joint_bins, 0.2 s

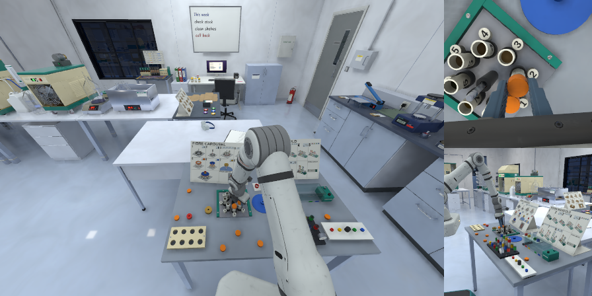R joints -29 45 113 -33 18 88, 519 216 86, 17 -9 -98, -46 -89 0, 28. Torso joints 592. Base. Camera 7 175 857, 77 22 -60, 28 -96 0

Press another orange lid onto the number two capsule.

127 129 129 120 125 137 36 128 128 128 128
